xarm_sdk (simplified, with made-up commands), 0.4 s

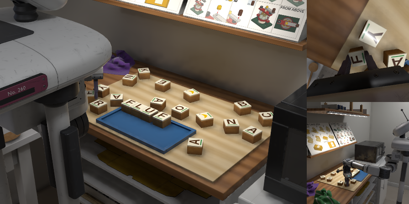R 606 305 885, 0 0 -100, 71 -71 0, 39. Base. Camera -408 -843 1624, 69 57 -45, 64 -77 0
arm.set_servo_cartesian([606.0, 304.5, 884.5, -179.9, -0.1, 44.9])
arm.set_gripper_position(303)
base.move(0.0, 0.0, 0.0)

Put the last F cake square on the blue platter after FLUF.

arm.set_servo_cartesian([607.3, 294.8, 924.4, -179.9, -0.1, 41.1])
arm.set_gripper_position(297)
base.move(-0.2, 0.0, 0.0)
